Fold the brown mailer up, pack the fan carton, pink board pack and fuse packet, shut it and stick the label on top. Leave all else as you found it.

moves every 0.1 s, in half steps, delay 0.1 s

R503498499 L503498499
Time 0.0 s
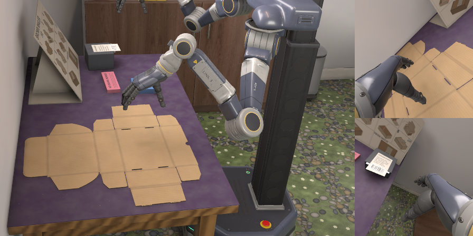C530 R467669772500600500400500492096t515488623i521606624m504606625r487607622l472604602e540677779 L491682585500600500600500508096t515512623i521394624m504394625r487393622l472396602e569684564

R503492499 L502494501
R502480501e498482499 L502480501e498482499
R502470501e501468498 L503468499e502468501
R503468499e501468498 L503468499e503468504
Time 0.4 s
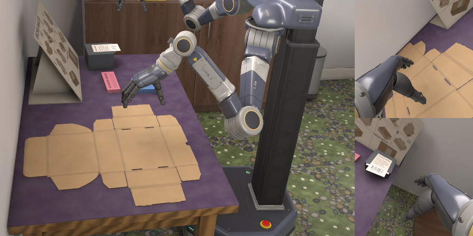C530 R467666772500600500400500492096t515488623i521606624m504606625r487607622l472604602e540675779 L491679585500600500600500508096t515512623i521394624m504394625r487393622l472396602e569682564

R503480499e501480498 L502480501e499482502
Le498492499
hold
hold
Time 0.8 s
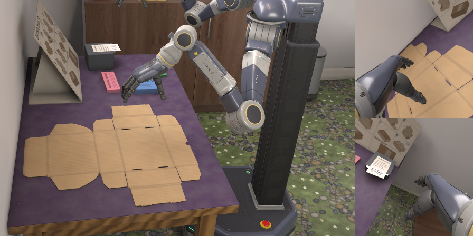C530 R467663772500600500400500492096t515488623i521606624m504606625r487607622l472604602e541671779 L491676585500600500600500508096t515512623i521394624m504394625r487393622l472396602e569678564

L503498499
hold
Lt500501500i500498500
Lt500507497i500492496m500495498r500498499
Lt498514492i500486492m500487492r500491495l500495497
Lt500519488i500481487m500484489r500488492l499491494
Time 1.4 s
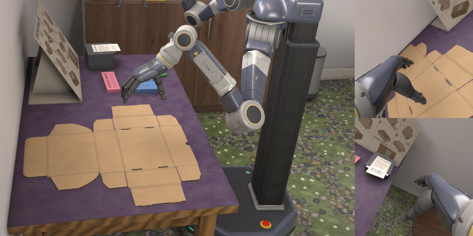C530 R467663772500600500400500492096t515488623i521606624m504606625r487607622l472604602e540671779 L491676585500600500600500508096t515514622i521393624m504393625r487393621l472396602e569678564

Lt500517488i500482486m500485489r500481486l498484486
Lt501510490i500489490l498484485
Li500494494m500492494r500490492
Lt500501498
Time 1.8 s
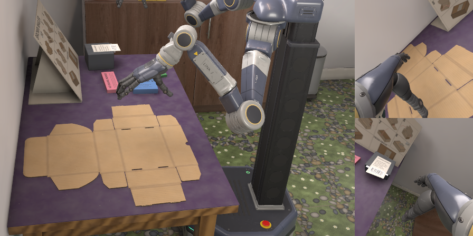C530 R467663772500600500400500492096t515488623i521606624m504606625r487607622l472604602e540671779 L491676585500600500600500508096t515535609i521373610m504374612r487373608l471381591e569678564

Ll499497497
Rt500499500i500502500
Rt500493497i500508496m500504498r500502499
Rt498486492i500517490m500511493r500509495l500505497
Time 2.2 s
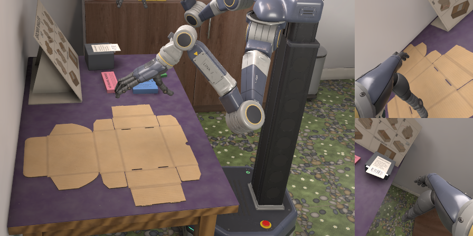C530 R467663772500600500400500492096t515488623i521606624m504606625r487607622l472604602e540671779 L491676585500600500600500508096t515536607i521370607m504369609r487370605l469375584e569678564

Rt500481488i500520487m500519487r500513492l499509494
Rt500483487i500518485m500519486r500520486l498516486
Rt501490491r500514489l498516485
Rm500506495r500509492
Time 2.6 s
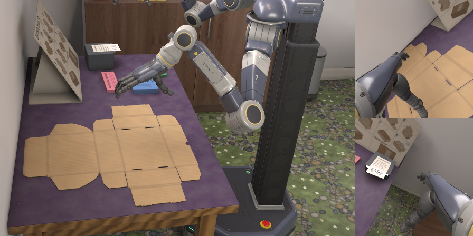C530 R467663772500600500400500492096t515468611i521625613m504625613r487621613l471613596e540671779 L491676585500600500600500508096t515536607i521370607m504369609r487370605l469375583e569678564

Rt500499498r500504496
Rt500499499l499503497
R504500491499498506500t500507506i500492507m500491507r500491508l502491509 L502500505501502507500t500493506i500509507m500510507r500509507l502506508
R510504476497492519500t500512510i500488510m500488510r500488510l502490511 L503498513499508520500t500488510i500513510m500513510r500512510l503510510
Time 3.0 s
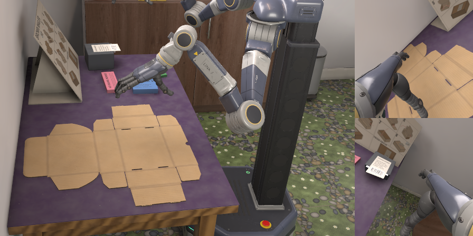C530 R467663772500600500400500492096t515464606i521629607m504631608r487631604l470624585e540671779 L491676585500600500600500508096t515536607i521370607m504369609r487370605l469375583e569678564

R518510455496490527500i500489509m500488509r500488510l502491509 L501498525500510527500t500489509i500513510m500513510r500512509l502509509
R523516431496492527500t500508505i500488508m500488508r500487508l501490508 L497496538501510530500t500492505i500512508m500512508r500512508l501508508
R522520415496492522500t500505503i500488508m500488508r500487507l500489508 L491494549500512531500t500495502i500512507m500512507r500512507l500508507
R522524406496490521500t500504502i500488507m500488506r500487505l500490507 L490496555500512531500t500496502i500512506m500512505r500511506l500510508
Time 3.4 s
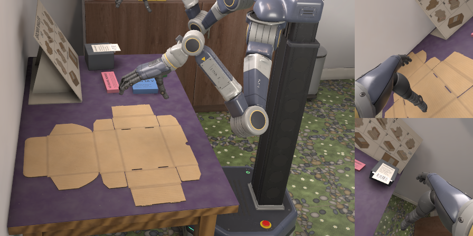C530 R469665762484599497402483487096t515476616i521616618m504616619r487616617l472612597e546681774 L490675590483598500598517501096t515524617i521385619m504385620r487384616l472386595e574685570

R524526402496492522500t500504502i500486504m500488503r500489502l500491506 L489496557501512530500t500496502i500511504m500512502r500511503l500510507
R527524402496492522500t500506503i500487502m500488501r500489501l501492504 L491496558501512530500t500494504i500510502m500511501r500511501l501510506
R527524402496490522500t500508504i500490500m500488500r500487500e551554434 L494496544501508525500t500492504i500510501m500513500r500512500l501509505e522532545
R526526403496490522500t500509504i500488500m500488500r500487500e559550427 L498496521t500492504i500512500m500513500r500512500l501509504e514514521
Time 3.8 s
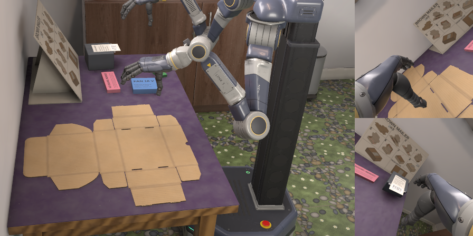C530 R473670741468594493407467481096t515482620i521598625m504600625r487600621l472599605e554695760 L486674603461592503592539492096t515518620i521400625m504401625r487399622l472399604e579695581

R520518425496494516500t500510503i500487500m500488500r500488500l500498501 Lt500488503i500512500m500512500r500512500l500510504
R510508462t500510502i500487500m500488500r500488500l500491503 Lt500490502i500511500m500512500r500512500l500509502
Rt500509501i500488500m500488500r500488500l500483503 Lt500489501i500512500m500512500r500512500l500512501
Rt500512500i500488500m500488500r500488500l500483502 Lt500489500i500512500m500512500r500512500l500512500
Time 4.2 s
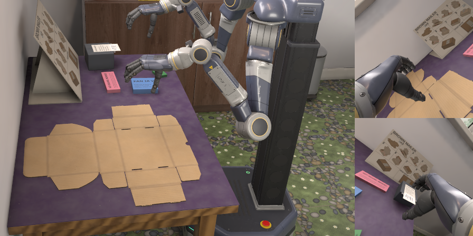C530 R477674725457590489413456478074t515495624i521582625m504584625r487583622l472594607e563703748 L486674606456590504589544491073t515505625i521415626m504417625r488415622l473411609e581697584

Rt500511500i500494500m500489500r500495500l500487500 Lt500490500i500512500m500507500r500511500l500512500
R504498502t500510500i500495500m500495500r500495500l500496500 Lt500491500i500506500m500505500r500505500l500505500
Rt500511500i500497500m500496500l500495500 Lt500490500i500504500m500503500r500503500l500505500
Rt500511500r500497500 L503498499t500490500i500501500
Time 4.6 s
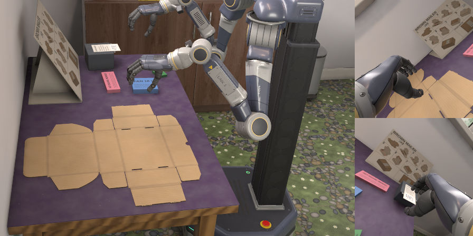C530 R477674725458590489413456478049t515508625i521572625m504571625r487573622l472575609e563703748 L486674606456590504589544492048t515492625i521430626m504428625r488429622l473426609e581697584

Rt500512500 L504498500t500489500l500502500
Rt500504500i500498500 Lt500496500i500502500m500502500r500501500
Rt501512498i500493499m500497499 Lt501488497i500507498m500504499
Rt500504499i500499500m500500499 Lt500495499i500501500m500501500
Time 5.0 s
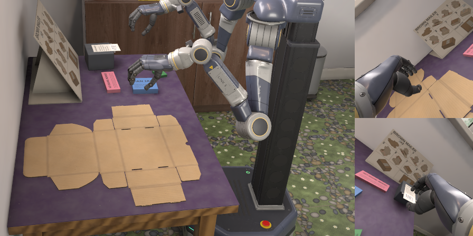C530 R477674726458590489413456478034t515520625i521569625m504569625r488570621l472572609e563703748 L486674606456590504589544492034t515480625i521431626m504431625r488430622l472428609e581697584

Rt500502500i500503500m500501500 Li500497500m500499500 E498499
E481494
E454486
E428478
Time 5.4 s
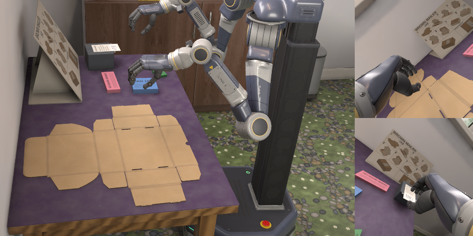C530 R477674726458590489413456478030t515525624i521569625m504569625r488570621l472572609e563703748 L486674606456590504589544492029t515475624i521431625m504431625r488430622l472428609e581697584

E420475
E435480
hold
hold
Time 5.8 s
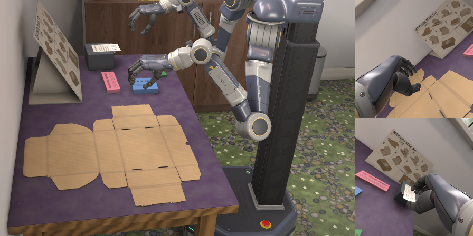C530 R477674726458590489413456478030t515524624i521570625m504569625r488570621l472572609e563703748 L486674606456590504589544492029t515475624i521430625m504431625r488430622l472428609e581697584

R502498500500500502500
hold
R502500500
hold
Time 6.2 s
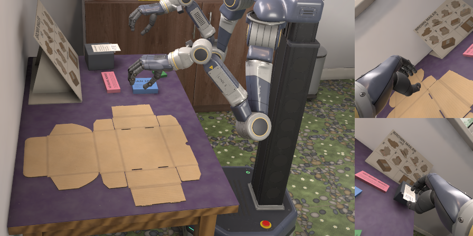C530 R477674725457590489413456478030t515524624i521570625m504569625r488570621l472572609e563703748 L486674606456590504589544492029t515475624i521430625m504431625r488430622l472428609e581697584

hold
B499502501
B495508502
B489517504
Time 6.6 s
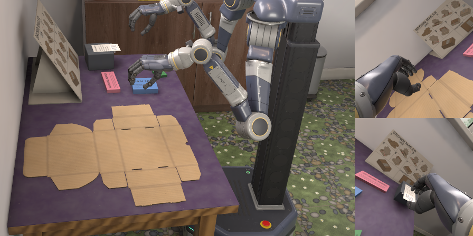C530 R476674725457590489413456478030t515524624i521570625m504569625r488570621l472572609e564703748 L486674605456590504589544492029t515475624i521430625m504431625r488430622l472428609e581697583

B483527507
B478535509
B474542510
B470547512
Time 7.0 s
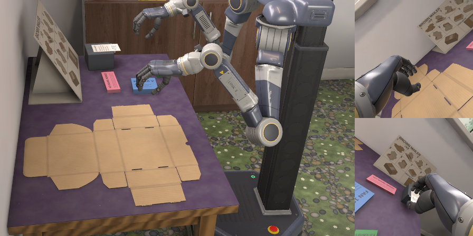C530 R483674713457590488414456476030t515524624i521570625m504569625r488570621l472572609e570703737 L495674593456590503590544493029t515475624i521430625m504431625r488430622l472428609e591697573

B467552513
B465555514
B465556515
B465556515
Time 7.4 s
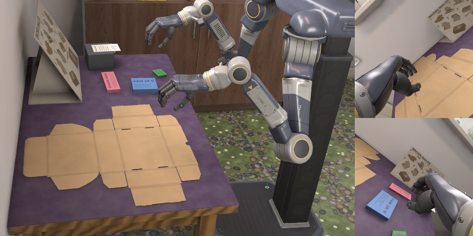C530 R498674687458590486414456473030t515524624i521570625m504569625r488570621l472572609e584703715 L514674568456590501590544497029t515475624i521430625m504431625r488430622l472428609e610697552

B466554514
B467551513
B470546512
B474541510
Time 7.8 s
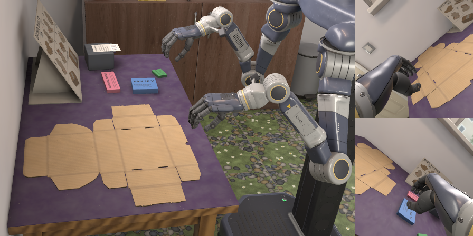C530 R514674660458590485416456469030t515524624i521570625m504569625r488570621l472572609e599703692 L536674542456590500590544501029t515475624i521430625m504431625r488430622l472428609e633697530

B479534508
B485526507
B490517505
hold
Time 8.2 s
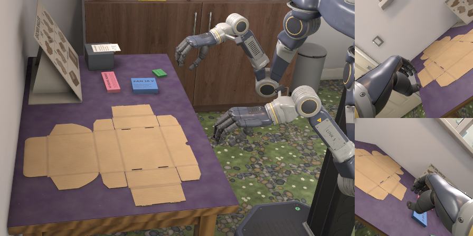C530 R526674643459590484417456467030t515524624i521570625m504569625r488570621l472572609e609703677 L551674526456590499590544503029t515475624i521430625m504431625r488430622l472428609e647697516

hold
hold
hold
hold
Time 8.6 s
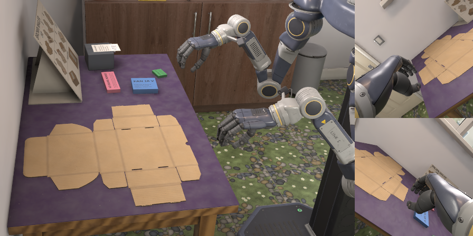C530 R527674642459590483417456467030t515524624i521570625m504569625r488570621l472572609e610703676 L552674525456590498590544503029t515475624i521430625m504431625r488430622l472428609e649697515

hold
hold
hold
R457510489500500502500 L459510493500500502500
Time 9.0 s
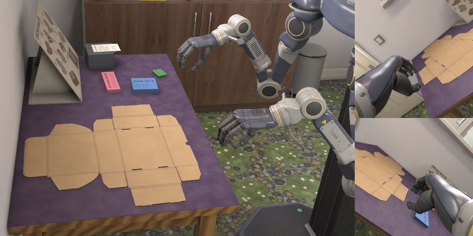C530 R527674642459590484417456467030t515524624i521570625m504569625r488570621l472572609e610703676 L552674524456590498590544503029t515475624i521430625m504431625r488430622l472428609e649697515

R415518476 L416520484
R396524469500500502500 L398524480500500502500
R396524471499500504500 L398524480499500504500e451476473
R400522472497500505500 L402522481499500506500e450474477
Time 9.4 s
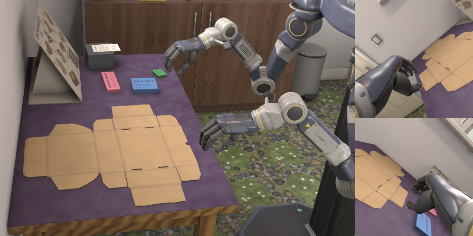C530 R512677637458589484417455467030t515524624i521570625m504569625r488570621l472572609e602700678 L537677521456590498590544503029t515475624i521430625m504431625r488430622l472428609e641694511

R402520473 L404520481499500506500e447474482
R400520472 L402520481e442472485
R398522470499502506500 L400522478501500506500e439470489
R400524470 L400522480
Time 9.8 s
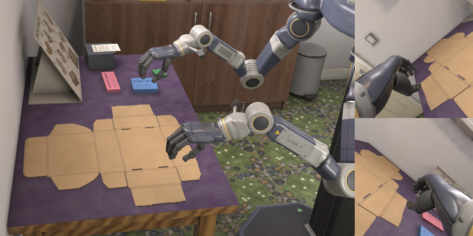C530 R490682631457589482418454467030t515524624i521570625m504569625r488570621l472572609e590694678 L516682517454589498589546503029t515475624i521430625m504431625r488430622l472428609e629688506

R402524473499500506500 L402524479499500506500
R407528476 L410528481
R415536478497500503500 L420538483
R429550480 L430548485499498504500
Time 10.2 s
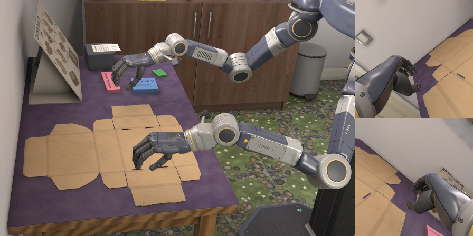C530 R468688625455587482419452467030t515524624i521570625m504569625r488570621l472572609e577686675 L494689513452587499587548502029t515475624i521430625m504431625r488430622l472428609e616680506

R442556485 L443554488
R469538493 L469536491
R492512500 L493510496
hold
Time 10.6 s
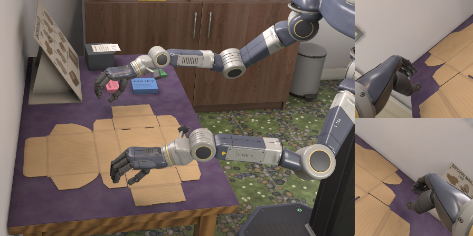C530 R455699621455587481419451468030t515524624i521570625m504569625r488570621l472572609e571680670 L481699510451587498587549503029t515475624i521430625m504431625r488430622l472428609e607677509

R503496503500502502500
hold
hold
hold
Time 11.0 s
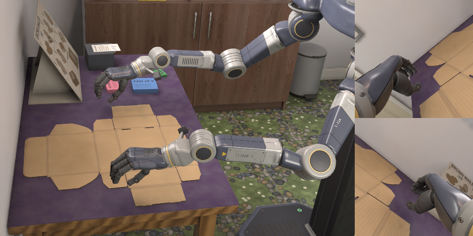C530 R455698622454587481419450468030t515524624i521570625m504569625r488570621l472572609e571681670 L482698510450587498587550503029t515475624i521430625m504431625r488430622l472428609e608677509

hold
R504498499 L502496502
R504498499 L501498504
hold
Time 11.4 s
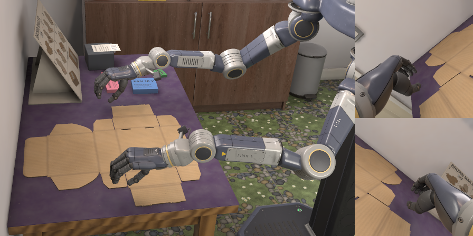C530 R455699622454587481419450468030t515524624i521570625m504569625r488570621l472572609e571681669 L481698510450587498587550503029t515475624i521430625m504431625r488430622l472428609e607677509

hold
hold
R494516501 L494516499
R487534501 L484534499
R488542499e489488496 L485542501
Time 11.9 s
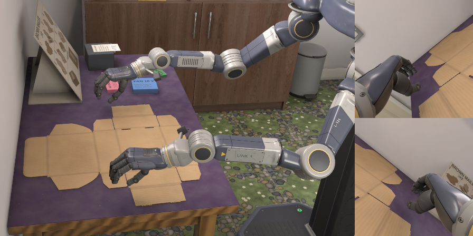C530 R455700622454587481419450468030t515524624i521570625m504569625r488570621l472572609e571681669 L481700510450587498587550503029t515475624i521430625m504431625r488430622l472428609e607677509

R492536498e492492498 L492536500
R500520502e495496497 L500522500e494494501
Re497498495
hold
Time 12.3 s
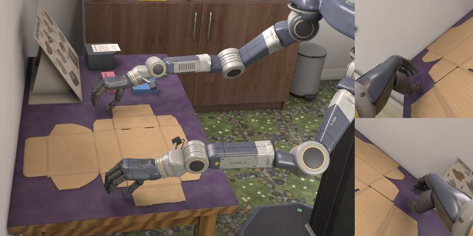C530 R452708622454587481419450468030t515524624i521570625m504569625r488570621l472572609e570680669 L478708510450587498587550503029t515475624i521430625m504431625r488430622l472428609e605676511

hold
hold
R502500500 L502500500
R502502500 L502500500
